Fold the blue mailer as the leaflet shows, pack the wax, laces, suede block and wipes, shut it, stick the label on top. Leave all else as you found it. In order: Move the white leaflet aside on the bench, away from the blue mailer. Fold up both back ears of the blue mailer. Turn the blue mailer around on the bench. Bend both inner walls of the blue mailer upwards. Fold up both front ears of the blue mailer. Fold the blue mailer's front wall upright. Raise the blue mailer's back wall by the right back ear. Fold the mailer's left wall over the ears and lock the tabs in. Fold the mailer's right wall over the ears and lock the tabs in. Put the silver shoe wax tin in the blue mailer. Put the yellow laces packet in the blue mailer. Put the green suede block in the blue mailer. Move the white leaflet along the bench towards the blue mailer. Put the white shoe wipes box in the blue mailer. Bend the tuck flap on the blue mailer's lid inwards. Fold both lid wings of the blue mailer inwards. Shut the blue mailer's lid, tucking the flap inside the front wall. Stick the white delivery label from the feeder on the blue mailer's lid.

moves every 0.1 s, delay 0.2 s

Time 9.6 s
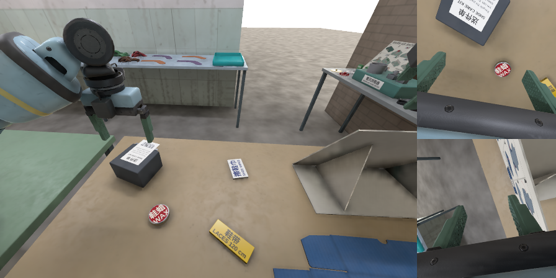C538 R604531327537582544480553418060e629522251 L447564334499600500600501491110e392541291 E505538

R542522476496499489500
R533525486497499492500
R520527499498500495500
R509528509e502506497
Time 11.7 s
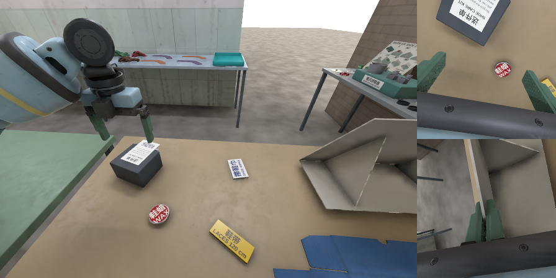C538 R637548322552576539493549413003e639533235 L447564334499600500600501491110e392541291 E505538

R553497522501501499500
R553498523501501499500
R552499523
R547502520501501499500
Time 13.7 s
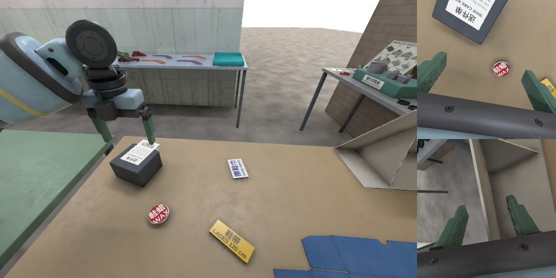C538 R681551339554575538491550414056e634533246 L450565332499600500600501491100e392540291 E505538

R467482469490480501500 L546519468e518490509
R452503471485471502500 L547519468e522500512
R446515473482466502500 L546519469500501499500e528504514
R444518474482465502500 L543517471
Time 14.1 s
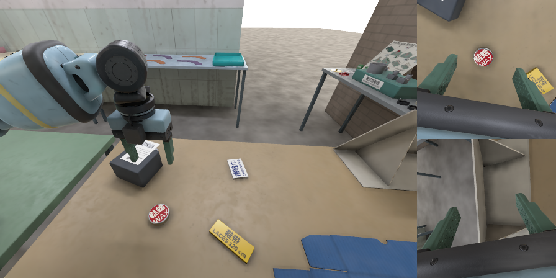C538 R670541327545579541510541409080e638530237 L467572320499600500600501490080e396534293 E505538

R442521475482466502500 L534514476
R440522476483468503500 L524509483
R439523480485472503500 L512505492
R439525484487476502500e500501500 L504502497
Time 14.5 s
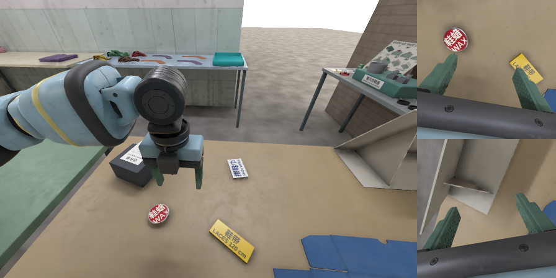C538 R646549316524590536553519418080e641534228 L484578308499600501599501489080e407536299 E505538

R439526486489478502500e499499504
R439525487490479502500
R439526487489480502500
R439526487489480502500
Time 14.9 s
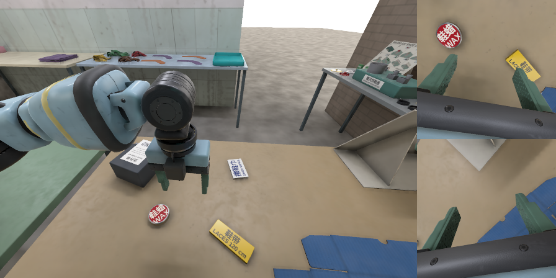C538 R621559309511596526579507439080e642535227 L486579307500600500599500489080e410536300 E505538

R439525487490480502500
R440525487490480502500e491497525
R442524487490481502500e488495529
R446522487491482502500
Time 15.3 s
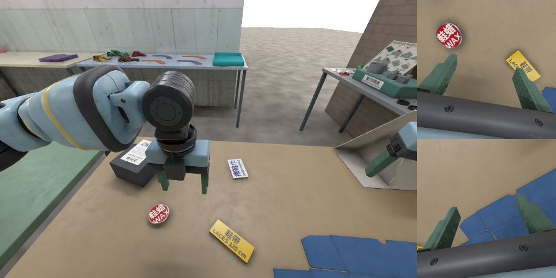C538 R596570303504599513593501464080e639535235 L486579307500600500599500489080e410536299 E505538

R456518490492486501500
R470513492494490501500
R485506496497495501500
R495502498
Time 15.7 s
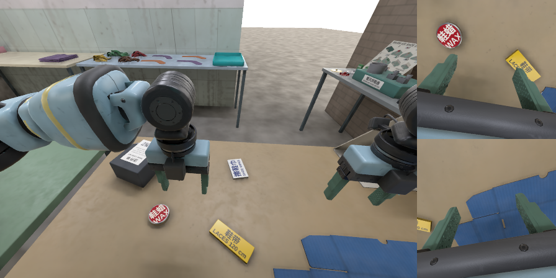C538 R575578298501600501599499486080e634534247 L486580307500600500599500489080e410536299 E505538

R499500500
hold
B499500500
B493499500
B481498500
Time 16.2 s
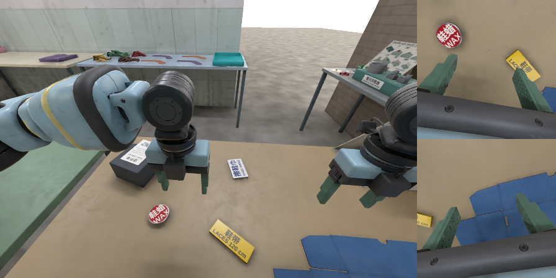C538 R573579298500600500599500489080e633534250 L486579307500600500599500489080e410536299 E505538

B468496500
B456495500
B446494500
B440493500
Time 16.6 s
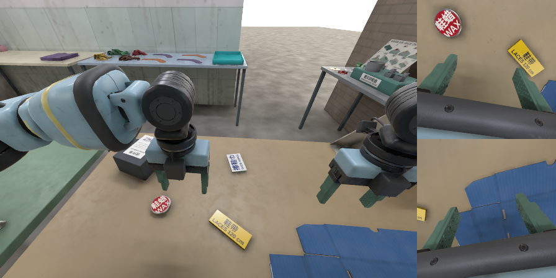C538 R573579298500600499599500489080e633534252 L486580307500600500599500489080e410536301 E505538

B437492500
B438492500
B442493500
B448494500
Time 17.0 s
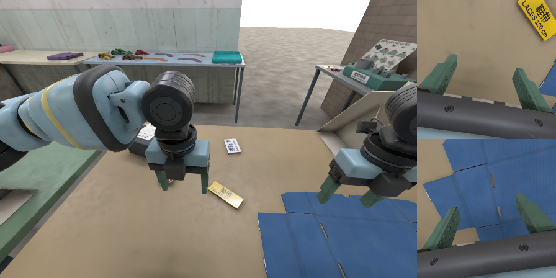C538 R573579298500600500599500489080e633534254 L486579307500600500599500489080e410536303 E505538

B457495500
B469497500
B482498500
L500501503499500500500
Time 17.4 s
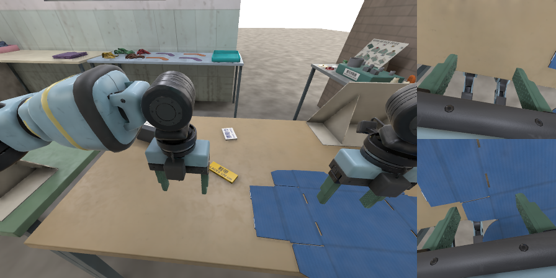C538 R573579298500600500599500489080e633534253 L486579307500600501599500489080e410536302 E505538

L500501503 B500497500
L500501502 B500493500
B498488500
B497483500
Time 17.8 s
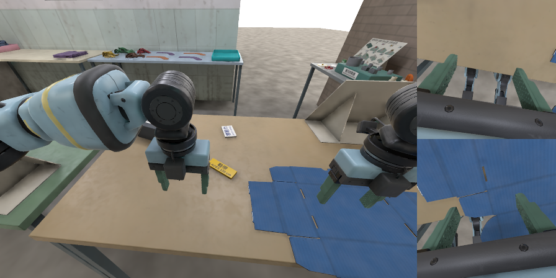C538 R573579298500600500599500489080e633534249 L486579307500600500599500489080e410536299 E505538

B496479500
B495476500
B495473500
B495470500
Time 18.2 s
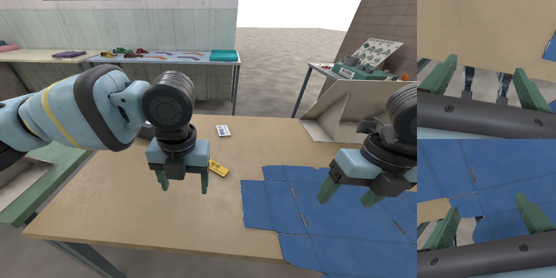C538 R573579298500600500599500489080e631534250 L486579307500600500599500489080e409536300 E505538

B494468500
B494466500
B494464500
B493462500
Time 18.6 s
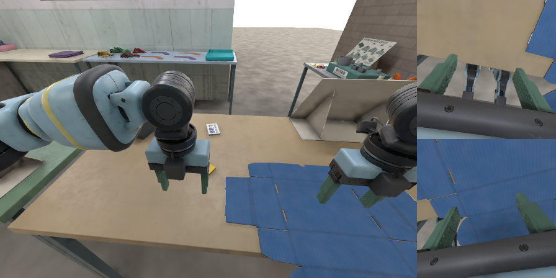C538 R573579298500600500599500489080e631534250 L486579307500600500599500489080e408536300 E505538

B493461500
B493461500
B494462500
B494463500
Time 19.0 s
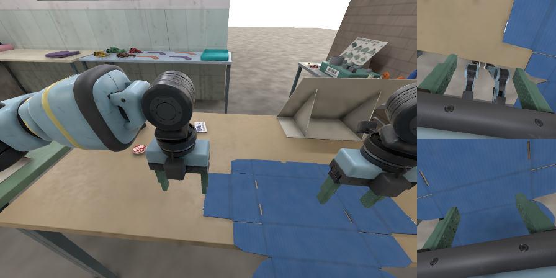C538 R573579298500600500599500489080e630534251 L486579307500600500599500489080e408536300 E505538

B494464500
B494466500
B494468500
B495471500
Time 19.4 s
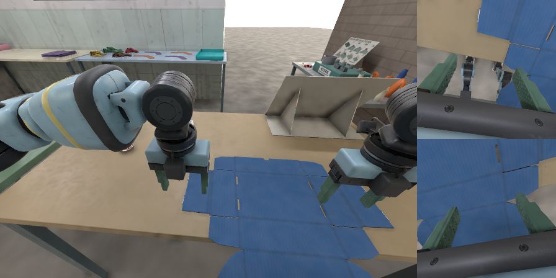C538 R573579298500600500599500489080e631534250 L486579307500600500599500489080e408536300 E505538

B495474500
B496477500
B497480500
B498484500
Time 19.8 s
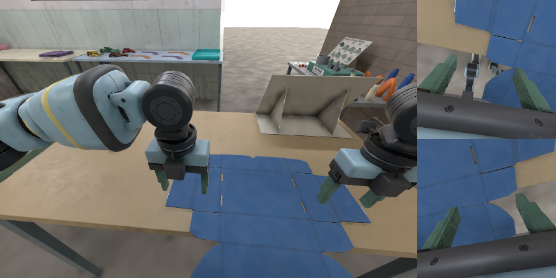C538 R573579298500600500599500489080e631534250 L486579307500600500599500489080e409536300 E505538

B498489500
B498494500
hold
R499500500
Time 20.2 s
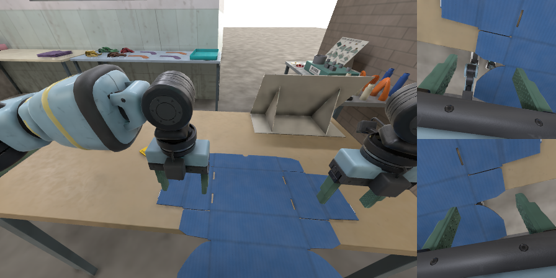C538 R573579298500600500599500489080e632534250 L486579307500600500599500489080e409536300 E505538

hold
hold
hold
hold
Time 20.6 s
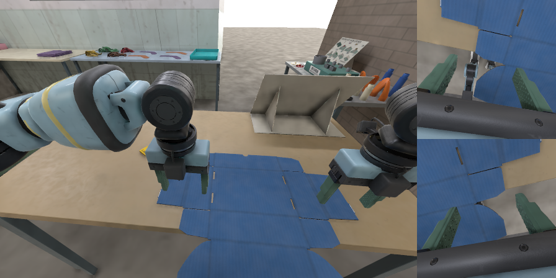C538 R573579298500600500599500489080e633534250 L486579307500600500599500489080e410536299 E505538

hold
E499503
E493517
E484536
E479547
E482539
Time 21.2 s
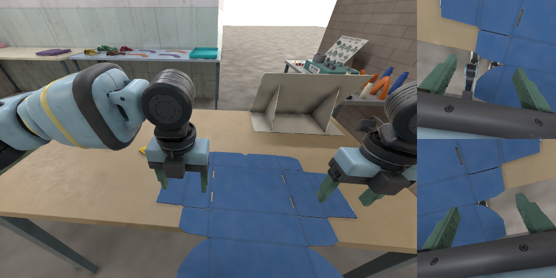C539 R572579298500600500599500489080e632534251 L485579307500600500600500490080e410536299 E505539

hold
hold
hold
hold
